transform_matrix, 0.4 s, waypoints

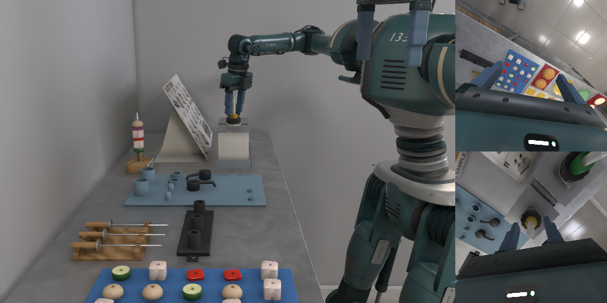R 340 -474 1067, 7 -11 -99, -82 -57 1, 49. L 351 348 1294, 0 0 -100, 0 100 0, 110. Base. Camera 763 942 1341, -26 -93 -27, -96 27 0
right matrix: 0.565 -0.822 0.067 0.340 -0.814 -0.569 -0.113 -0.474 0.131 0.009 -0.991 1.067; gripper: 0.049
left matrix: -1.000 -0.003 0.000 0.351 -0.003 1.000 -0.002 0.348 0.000 -0.002 -1.000 1.294; gripper: 0.110
base: 0.000 0.000 0.000

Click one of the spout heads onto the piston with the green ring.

right matrix: 0.579 -0.813 0.070 0.339 -0.805 -0.583 -0.112 -0.468 0.132 0.009 -0.991 1.111
